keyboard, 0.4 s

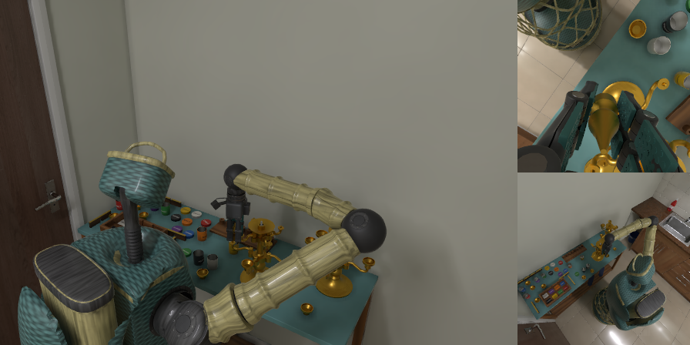R -48 902 1260, -1 100 0, 15 0 99, 26. Camera 1174, 2 46 89, 100 -4 0

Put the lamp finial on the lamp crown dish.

> d36 r24 w6 q38 x26
